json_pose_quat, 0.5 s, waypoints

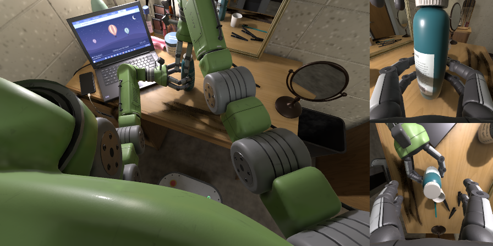R 564 185 193, -1 -1 -100, 100 2 -1, 126, tips 19 -75 147, 18 73 147, -18 73 147, -18 -73 147. L 562 186 82, 45 -87 -18, -89 -46 1, 49, tips 19 32 146, 18 -34 147, -18 -36 147, -18 33 145. Camera 91 24 642, 40 15 -91, 35 -94 0
{"right": {"position": [0.564, 0.185, 0.193], "rotation": [0.001, -0.699, -0.716, 0.005], "gripper": 0.126, "thumb": [0.019, -0.075, 0.147], "index": [0.018, 0.073, 0.147], "middle": [-0.018, 0.073, 0.147], "ring": [-0.018, -0.073, 0.147]}, "left": {"position": [0.562, 0.186, 0.082], "rotation": [0.337, 0.659, -0.395, 0.544], "gripper": 0.049, "thumb": [0.019, 0.032, 0.146], "index": [0.018, -0.034, 0.147], "middle": [-0.018, -0.036, 0.147], "ring": [-0.018, 0.033, 0.145]}}

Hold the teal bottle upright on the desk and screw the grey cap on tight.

{"right": {"position": [0.564, 0.174, 0.224], "gripper": 0.098, "thumb": [0.019, -0.056, 0.147], "index": [0.018, 0.055, 0.147], "middle": [-0.018, 0.056, 0.147], "ring": [-0.018, -0.055, 0.147]}, "left": {"position": [0.560, 0.188, 0.080], "gripper": 0.054, "thumb": [0.019, 0.034, 0.146], "index": [0.018, -0.036, 0.147], "middle": [-0.018, -0.039, 0.147], "ring": [-0.018, 0.036, 0.146]}}
